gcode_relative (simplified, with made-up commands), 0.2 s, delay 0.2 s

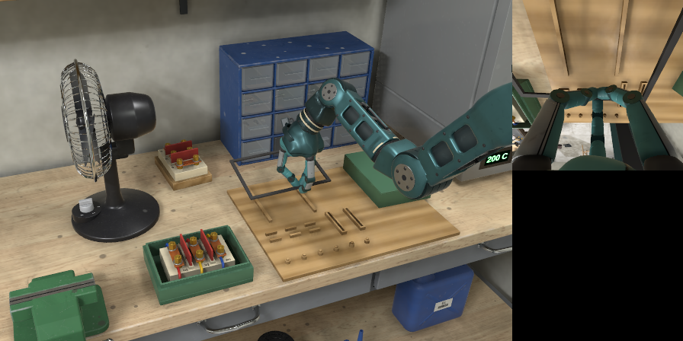R 557 -151 100, -3 2 -100, -89 -45 2, 2, tips 0 -7 148, 5 3 149, -13 7 152. Base. Camera 12 836 833, 48 -70 -53, -82 -57 2

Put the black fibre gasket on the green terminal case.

G91 G1 X1.1 Y34.9 Z3.7 A0.9 B1.2 C0.0 S19.1
